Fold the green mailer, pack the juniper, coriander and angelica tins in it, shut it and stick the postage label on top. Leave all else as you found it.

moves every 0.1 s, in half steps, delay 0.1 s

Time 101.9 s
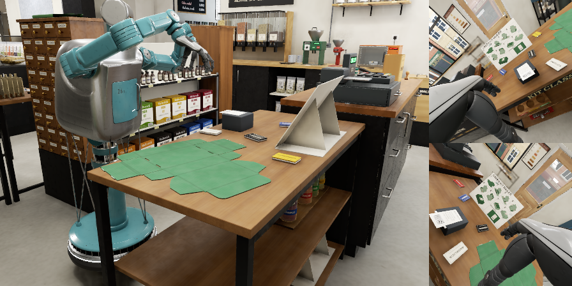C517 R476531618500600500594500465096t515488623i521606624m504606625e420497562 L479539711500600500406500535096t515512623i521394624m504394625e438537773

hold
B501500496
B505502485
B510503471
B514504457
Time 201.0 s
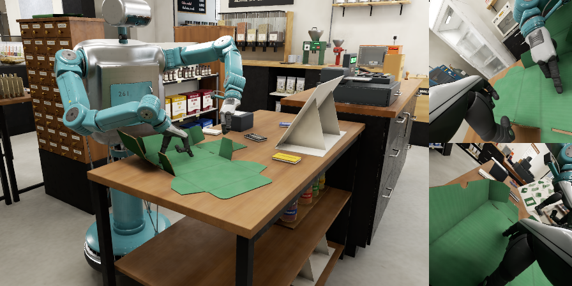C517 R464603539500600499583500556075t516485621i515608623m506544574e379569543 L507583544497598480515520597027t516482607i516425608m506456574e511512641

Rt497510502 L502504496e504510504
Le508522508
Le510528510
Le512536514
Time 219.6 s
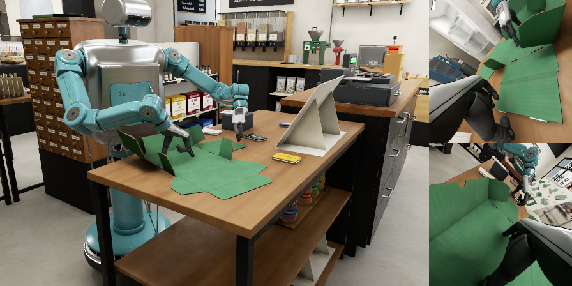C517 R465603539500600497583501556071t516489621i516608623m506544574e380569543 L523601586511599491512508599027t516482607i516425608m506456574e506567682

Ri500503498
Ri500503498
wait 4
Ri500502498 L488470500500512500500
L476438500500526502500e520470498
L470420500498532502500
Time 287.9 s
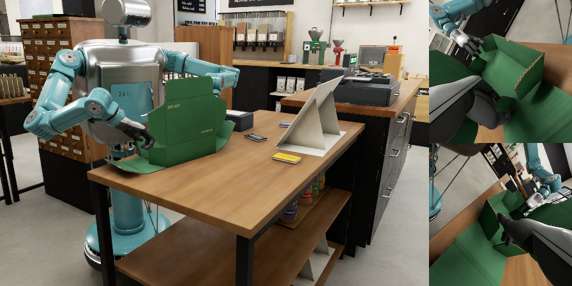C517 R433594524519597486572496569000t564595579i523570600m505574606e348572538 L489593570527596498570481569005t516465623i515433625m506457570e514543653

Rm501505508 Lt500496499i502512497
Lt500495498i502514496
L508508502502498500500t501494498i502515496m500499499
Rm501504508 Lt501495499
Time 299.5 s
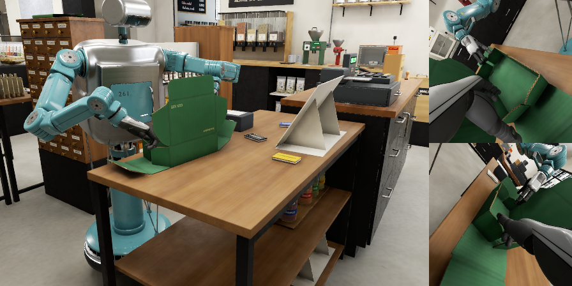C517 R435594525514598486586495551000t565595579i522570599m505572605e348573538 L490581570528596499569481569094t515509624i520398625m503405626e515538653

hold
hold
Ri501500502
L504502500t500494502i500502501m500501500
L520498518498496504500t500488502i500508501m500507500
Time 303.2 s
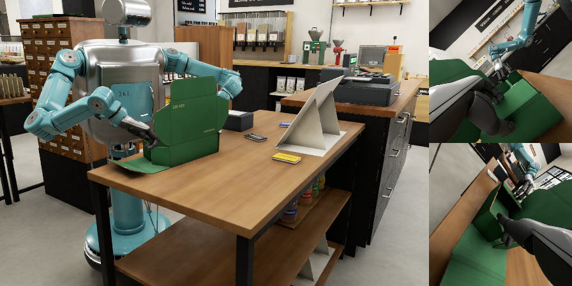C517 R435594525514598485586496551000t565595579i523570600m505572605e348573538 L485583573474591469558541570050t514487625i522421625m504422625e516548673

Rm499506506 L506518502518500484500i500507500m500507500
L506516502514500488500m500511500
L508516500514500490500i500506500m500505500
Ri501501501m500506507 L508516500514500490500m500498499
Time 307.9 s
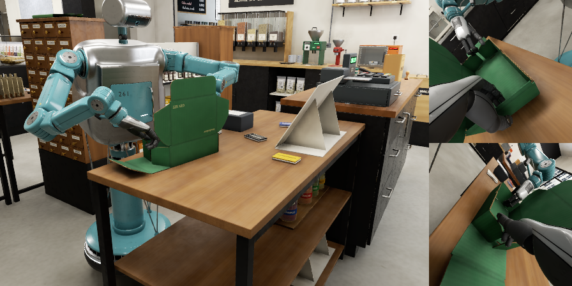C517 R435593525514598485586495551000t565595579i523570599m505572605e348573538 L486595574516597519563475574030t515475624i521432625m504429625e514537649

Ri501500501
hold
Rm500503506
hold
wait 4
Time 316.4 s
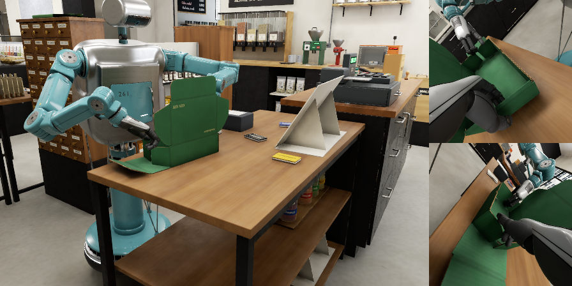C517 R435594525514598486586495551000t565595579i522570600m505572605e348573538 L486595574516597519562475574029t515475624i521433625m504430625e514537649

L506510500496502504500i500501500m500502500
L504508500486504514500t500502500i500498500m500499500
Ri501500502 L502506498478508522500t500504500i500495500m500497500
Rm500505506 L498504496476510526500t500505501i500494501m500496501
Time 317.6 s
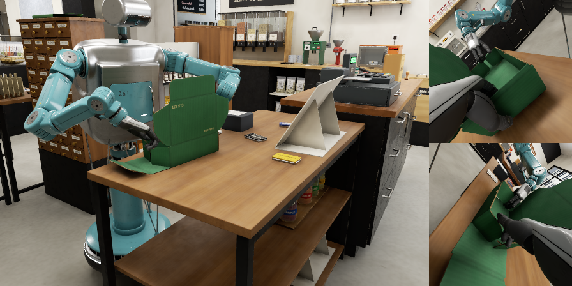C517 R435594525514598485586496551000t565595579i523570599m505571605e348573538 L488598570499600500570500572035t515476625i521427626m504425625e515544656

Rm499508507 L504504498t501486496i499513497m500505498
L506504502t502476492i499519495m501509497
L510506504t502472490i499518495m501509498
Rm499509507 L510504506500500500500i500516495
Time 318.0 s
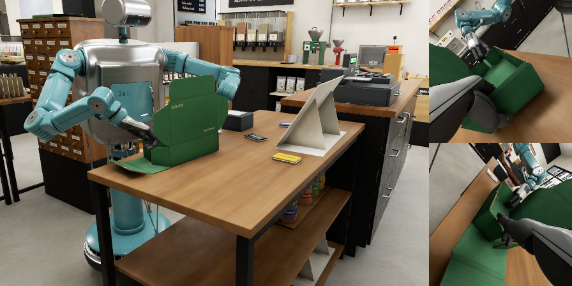C517 R435594525514598485586496551000t565595579i523569599m505571605e348573539 L488598571500600500570500572023t516469623i521433624m504432623e515544656

L508504504t502478492i500517495m500505499
Lt502481493i500518494m500506498
L502506498i499519494m500507498
Rm499510507 Lt502482494m500507498
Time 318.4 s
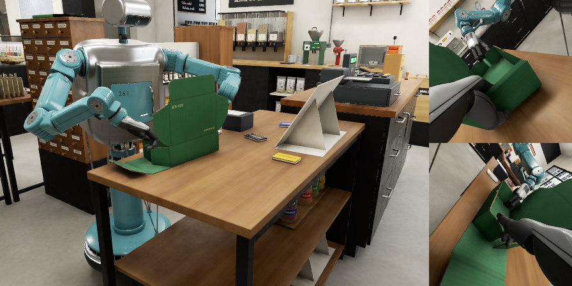C517 R435594525514598486586496551000t565595579i523569599m505571605e348573538 L489598572500600500570500572015t516464622i522434624m505433624e515544658

hold
Lt502481493i499518494m500507498
Ri501501502
hold
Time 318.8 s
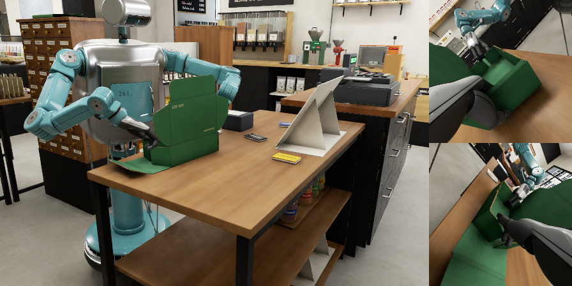C517 R435594525514598486586496551000t565595579i523569599m505572605e348573539 L489599572500600500570500572014t516464622i521436625m504435624e515544658

hold
L498500496508500492500
L496498494516498484500
Rm499510507 L494498492520498480500t502480492i500519493m500507497
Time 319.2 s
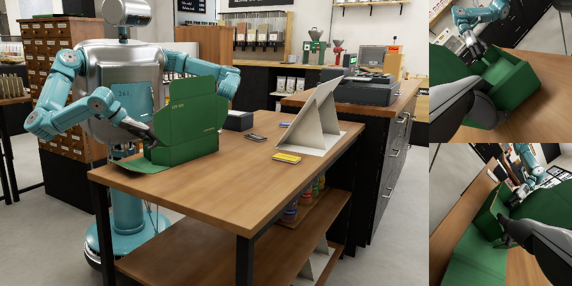C517 R435594525514598486586496551000t565595579i523569600m505572605e348573539 L489599572502600502570497572014t515464622i521436625m504435624e515543657

Ri501501501 L496500492520500480500
L498502494516500486500t502478492i499516494
Rm499510508 L498500494510500492500
L498500496506500496500
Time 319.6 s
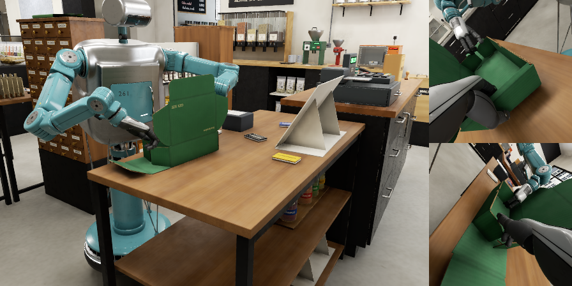C517 R435594525514598486586496551000t565595579i522570600m505572605e348573539 L489598572515598516567478571011t515465623i521439624m504438623e514539649

hold
hold
L502502498490500510500
L502500500480500520500
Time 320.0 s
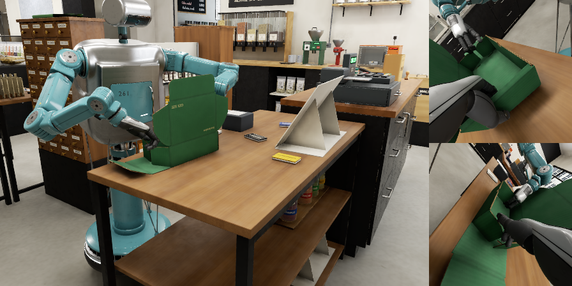C517 R435594525514598485586496551000t565595579i522570600m505572605e347573539 L489598572516597517567476570011t515465623i521439624m504438623e513539648

Rm500510507 L504500500476500524500
L504500500476502524500t503476490i500516494m500506498
L506498500476500524500
L506498502480500522500
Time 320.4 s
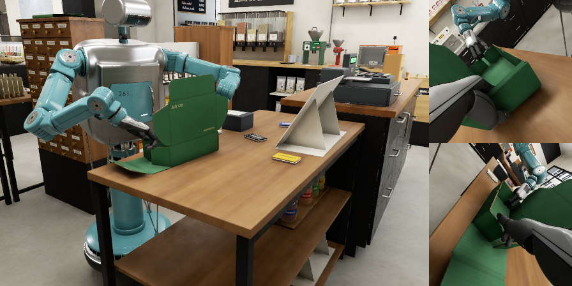C517 R435594525514598485586495551000t565595579i523570600m505572605e347573539 L489598572501600501569499572009t515464623i521440624m504439622e515543657

L504498500488500514500
hold
Rm500511507 L498502494506500494500t503479491e502486488
L496504492514500486500
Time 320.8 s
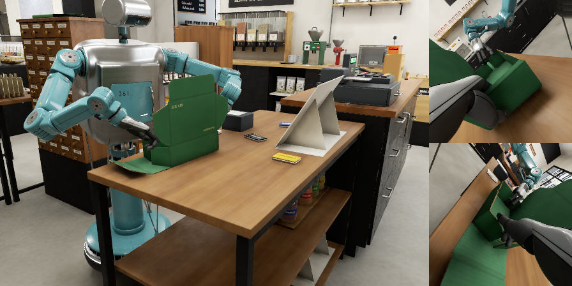C517 R435594525514598485586495551000t565595579i523570600m505572605e347573539 L490598573494600494569509572008t515462623i522440624m504439623e515546662

L498504492
L498504494504500496500
L500504496
hold
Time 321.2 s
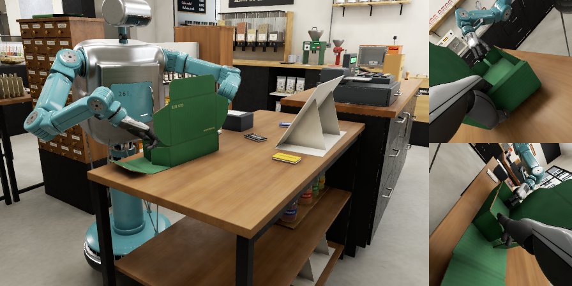C517 R435594525514598485586496551000t565595579i523570600m505572605e347573538 L490598572500600500569500572008t515463623i522441624m504440623e515544658

hold
L498504494510500492500
Ri501500501 L494504492520500482500
Rm499509507 L494502490526500478500
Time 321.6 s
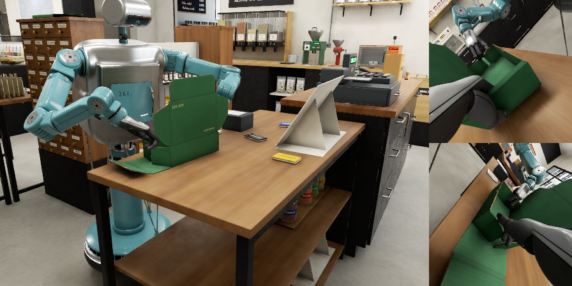C517 R435594525514598485586496551000t565595579i523570600m505572605e347573538 L489598572504600504569494572008t515463623i522441624m504440622e515543657

L494502490526500476500
L496504490524500478500t503477491i498512496
L496504492520502480500
L498502492512500486500
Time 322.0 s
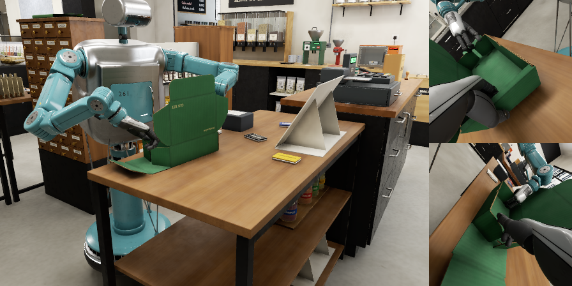C517 R435594525514598485586495551000t565595579i523570600m505572606e347573538 L489598572519596521566471569007t515464624i521443624m504442621e513539647

L500502494506500494500
hold
hold
L500502496490500510500
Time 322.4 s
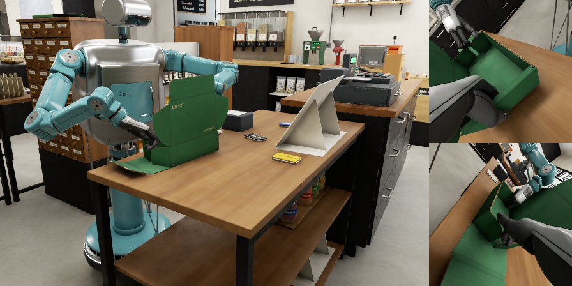C517 R435594525514598485586496551000t565595579i523569600m505572605e348573538 L489598572523594524565466568006t515463623i520443624m504442621e512537644

Rm500509506 L502500498478500520500
L504500500474500526500e517518554
L504500500474500528500
Ri501501501 L504500500472500528500t504475489i500513495m500504499
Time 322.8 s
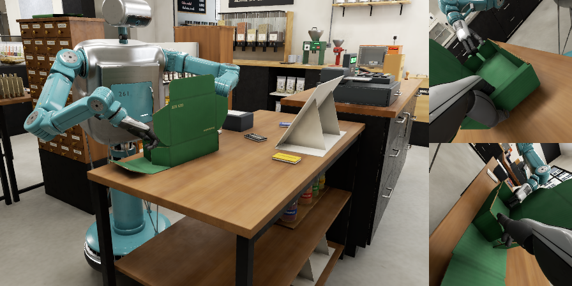C517 R435594525514598485586495551000t565595579i523569600m505572605e348573538 L489598572512598513568483571005t515463623i520443624m504442621e514540651

Rm499509506 L506498500474500526500
L504500498482500516500
L500500496494500506500t504477490i499514494m500505498
L498502492504500496500
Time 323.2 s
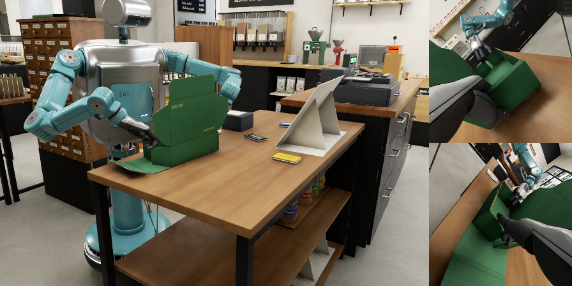C517 R435594525514598485586495551000t565595579i523570600m505572605e348573538 L490598573496600495569506572004t515461623i521443625m504442623e516545660

L496506492512500490500
L498504492510500492500
L498504494504500496500
hold
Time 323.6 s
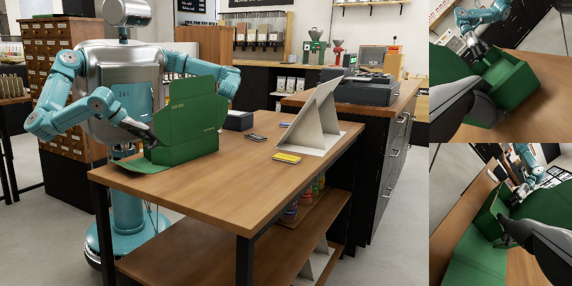C517 R435594525514598485586495551000t565595579i523570600m505572605e348573538 L490598573501600501569499572004t515461623i521443624m504442622e516544658

Ri501500501 L500502494
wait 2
Rm499508506 L496504492510500492500
L496504490520500482500
L494506490524500478500
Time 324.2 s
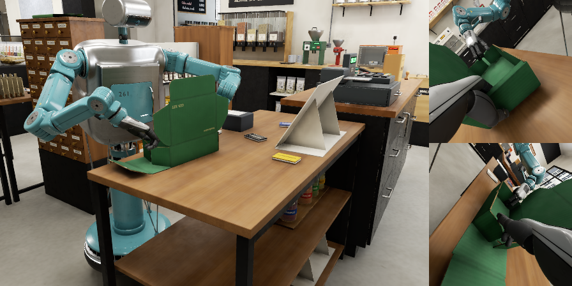C517 R435594525514598485586496551000t565595579i522570599m505572605e348573538 L490598573504600504569495572004t515461623i521443624m504442622e515543656

L494506490524500476500e487472446
L496508490524500476500
L496506490524500476500
L498508492518500482500
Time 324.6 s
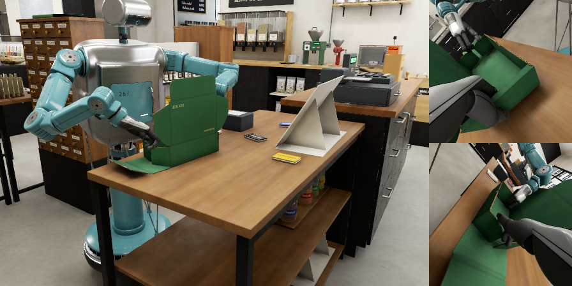C517 R435594525514598485586496551000t565595579i522570599m505572605e348573538 L489599572520596520566472569005t515463624i521444624m504443622e513538646

Rm500507506 L498508494512500488500
L498510494510500492500
hold
hold
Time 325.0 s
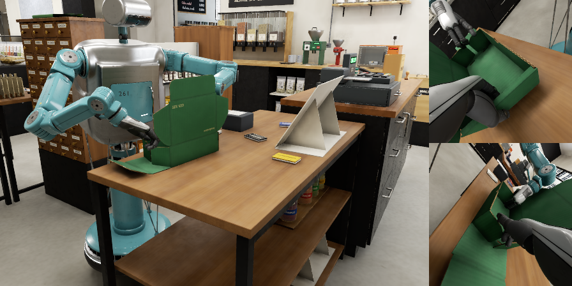C517 R435594525514598485586496551000t565595579i522570599m505572605e348573538 L489599572526593526564463567006t515463623i521443624m504442622e511536642

L500508496498500504500t502478492i500512496
Ri502501501 L500504498486500516500t501484494i500508497m501503499
L502502500480500522500t501494498i500502499m500500499
L504500500478500524500t500500499i499499500m500498500
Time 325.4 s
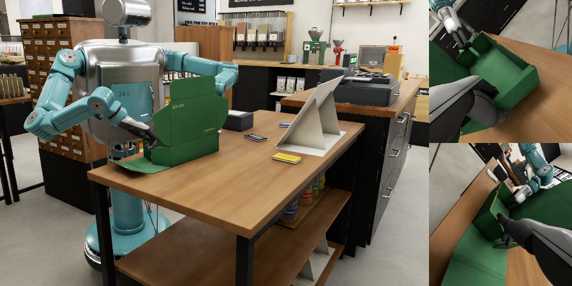C517 R435594525514598485586495551000t565595579i523570599m505572605e348573538 L489599572520596520566472569005t515464624i522444624m504443622e513538646

L504500500476500526500i499498500
Ri501500501 L506500502476500524500
L506502502484500516500
Rm499507507
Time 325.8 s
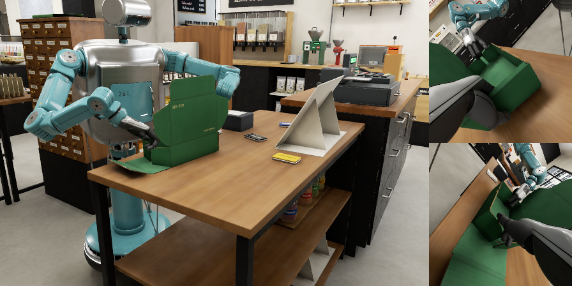C517 R435594525514598486586495551000t565595579i523570599m505572605e348573538 L489598572504600505569494572010t515467624i521442624m504442622e515543656

Lt500501501i501497501m500494503
Lt501497500i501499501m500496503
Rm499507506 Lt501492498i500503499m500498501
Lt502487496i499509497m500503499
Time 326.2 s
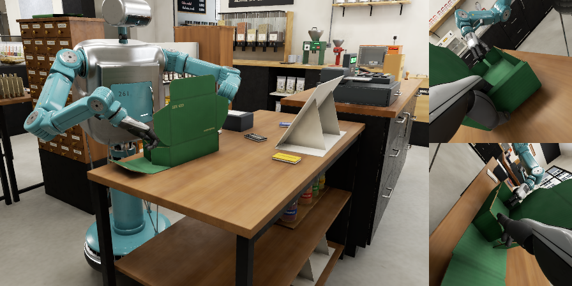C517 R435594525514598486586495551000t565595579i523570599m505572605e348573538 L489598572500600500569500572014t515467624i521439625m504437624e515544658

hold
hold
Lm500501500
Ri501501501
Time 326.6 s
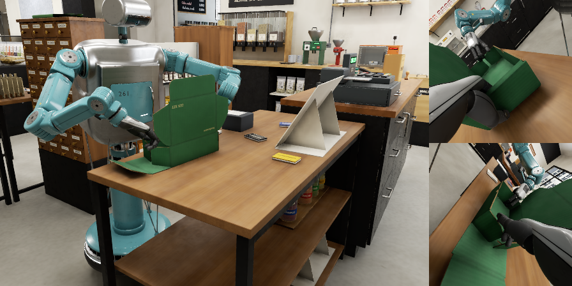C517 R435594525514598486586495551000t565595579i523570599m505572605e348573538 L489598573500600500569500572008t515464623i520442624m504440623e515544658

Lm500501500
hold
Lt501489497i500507498
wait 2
R500518504
R504500506500498512500
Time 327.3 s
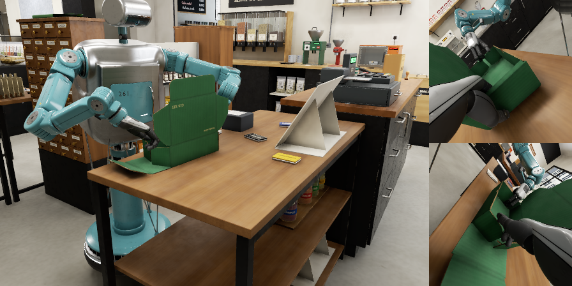C517 R435594525514598486586496551000t565595579i523570599m505572605e348573538 L490598573500600500569500572007t515463624i521442624m504440624e515544658

R514486516502496510500i500500501
R524474528504494506500
R533466547506492504500i499498499m500499499 Lt501489496i500508497m500502500
R541466561510488502500t499501500i500497498m501495496
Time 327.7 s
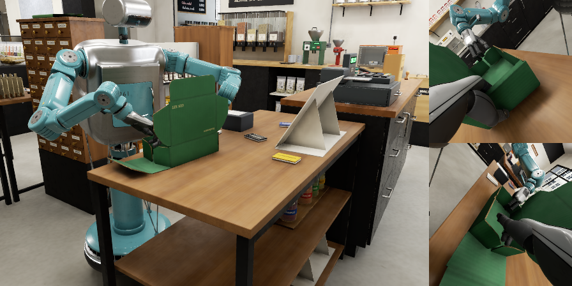C517 R437591528510599488585498553000t565595579i523570600m504578611e352571537 L490599572500600500569500572006t515462623i521442625m504440624e515544658

R547468567512486500500t498501500i500497498m501494495
R549470569512486500500t496502500i500497497m500495496 Li499509497
R549470569512488500500t501500500i500502501m500499498
R549474571512488498500
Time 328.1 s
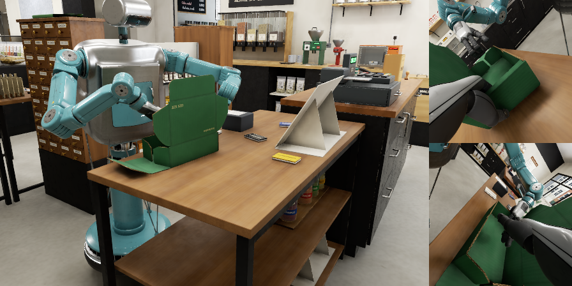C517 R447584542510599496580494560000t563596579i523567598m505572606e363570537 L490599572500600500569500572005t515462623i521442625m504441624e515544658

R551492577504496496500
R551512585494502496500
R551522589490506494500 L500500500
R551524589488508494500
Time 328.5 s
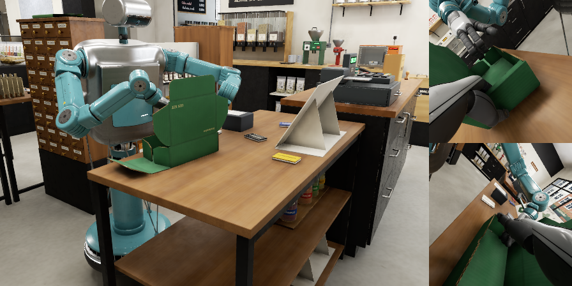C517 R458582560512599498578492563000t565596580i523569599m505573605e374571541 L490599572500600500569500572005t515462623i521442625m504441624e515544658

R551526589488508494500
R549522585488506494500
R531514555492504496500
hold
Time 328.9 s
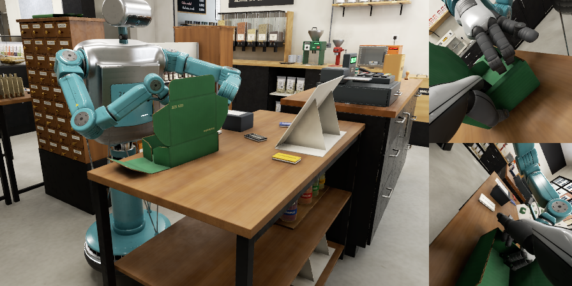C517 R469587577515598489580494559000t565596580i523569599m505572605e383574549 L490599572500600500569500572005t515462623i521442625m504441624e515544658

hold
hold
R500502500
hold
hold
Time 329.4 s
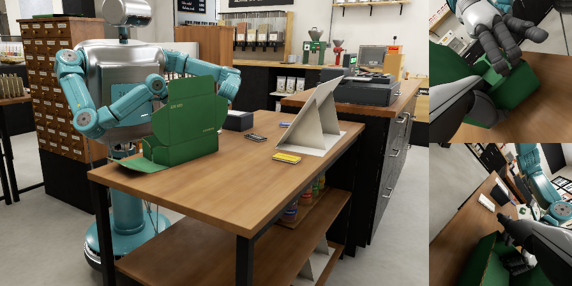C517 R469587578516598488581494559000t565596580i523569599m505573605e384575551 L490599572500600500569500572005t515462623i521442625m504441624e515544658

R498504500m500499500
Lm501503499
hold
hold
R506502500500502496500
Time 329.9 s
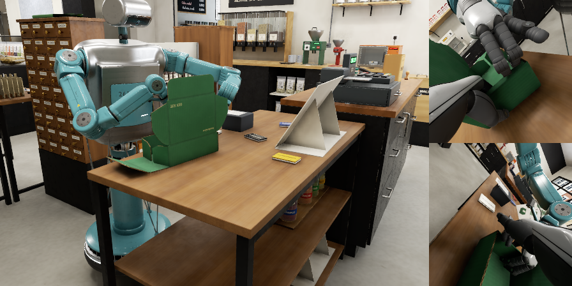C517 R469587578516598488581494559000t565596580i523569599m505573605e384575551 L490599572500600500569500572005t515462623i521442625m505441624e515544658

R510504502500502494500
R508510502500502494500
R504516502
R500518500
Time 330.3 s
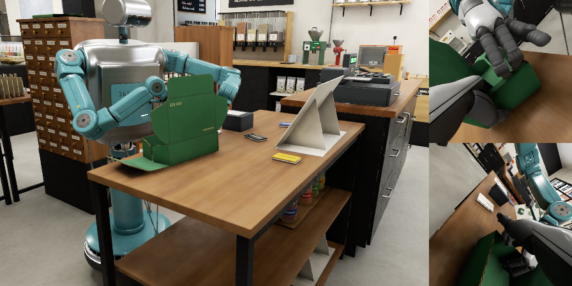C517 R471588579519597488581491558000t565596580i523569599m505571605e383576552 L490599572500600500569500572005t515462623i521443625m505441624e515544658

R500522500
R498524498m500502502
R498528498m500502503
R498530500m500502504
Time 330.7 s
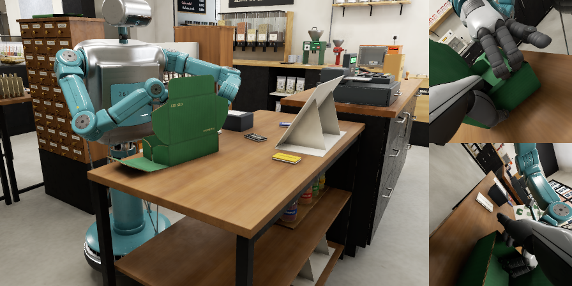C517 R471589579522597489581488558000t565596580i523570599m504571603e382577552 L490599572500600500569500572005t515462623i521443625m505441624e515545658

R498532500
R496532500m501502505 Lt503489497
Ri500500501
Rm501502505
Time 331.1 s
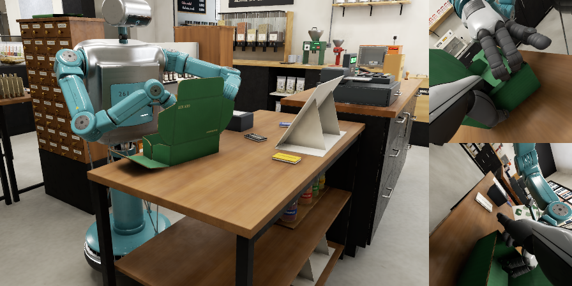C517 R471589579523597490581487557000t565596580i522570599m504571604e381578552 L490599572500600500569500572006t515463624i521443625m505442624e515545658

Rm501502505
hold
Rm502502505 Lt503487496i500509497
Ri500499500
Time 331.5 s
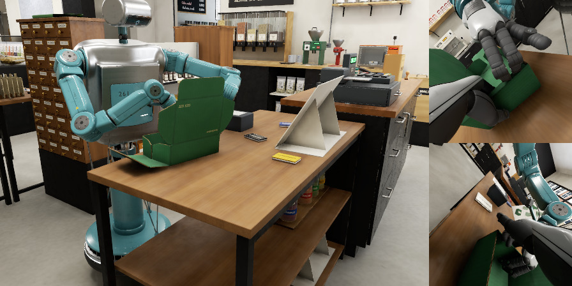C517 R471589579524597490581486557000t565596580i522571600m504572605e381578552 L490599572500600500569500572006t515463624i521443624m505442624e515545658

hold
Ri500499500
hold
R494534500498500510500
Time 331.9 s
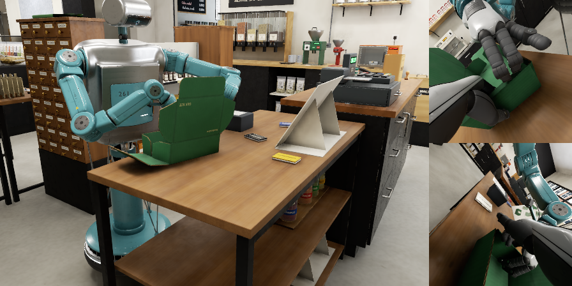C517 R471589579524597489581486557000t565596580i522570600m505573605e381578552 L490599572500600500569500572006t515463624i521444625m505442624e515545658

R494538498500500508500m502500504
R494544498502498504500
R492550498504498502500m502499504
R492550498504498504500i500500499
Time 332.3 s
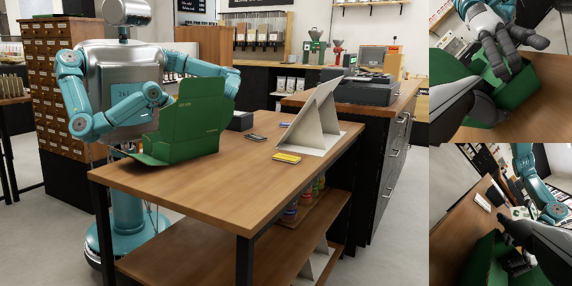C517 R472590578528596492580481557000t565596580i522570600m505574605e379580553 L490599572500600500569500572006t515463624i522444625m505442624e515545658

Rm501498504 Lt504486495
Rm501497504
Rm501496504
Rm501495504
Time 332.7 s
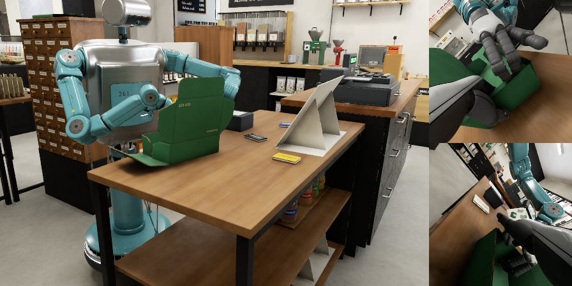C517 R471591578532595496579476556000t565596580i522570599m505575605e376582553 L490599572500600500569500572006t515463624i522443625m505442624e515545658

Ri501500501
Rm501494503
hold
Ri500499500m501493503
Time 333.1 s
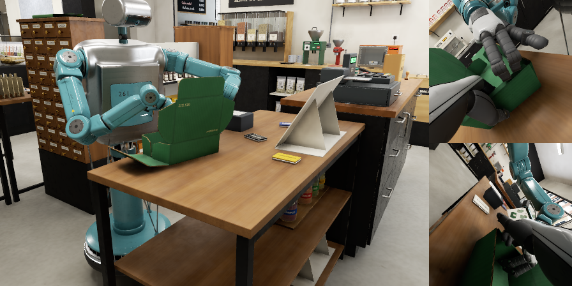C517 R471590578532595496579476556000t565596580i523570599m505574606e376582553 L490599572500600500569500572005t515463624i522443625m505442624e515545658

hold
R494544498m501493503 L498498498506500494500
L498500498512500490500e500480478
R492546496 L498502496514500488500
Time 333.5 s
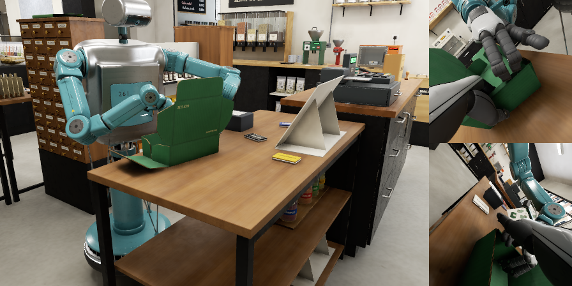C517 R471590578532595496579476556000t565596580i523569599m505572606e376582553 L489599572503600503569496572005t515463624i522443625m505442624e515544657

R492548496i500501501m501494503 L498502496514500486500
R492548496 L498502498512500488500
Ri499501500m501494502 L500504498508500492500
R492550496494500516500 L500504500504500496500
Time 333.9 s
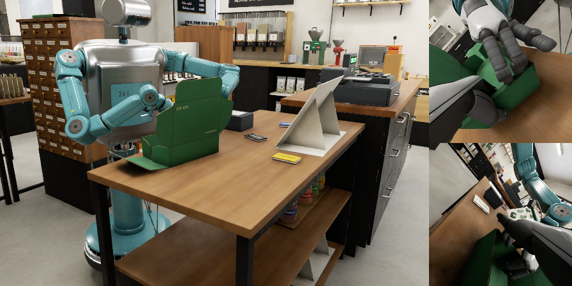C517 R471590578532594496579476557000t565596580i523569600m505572606e375582553 L489599572511599511568485571005t515463624i522443625m505442624e515541652

L502502500
R494548496496500516500m502493501 L502502500502500500500
Ri501500500
hold
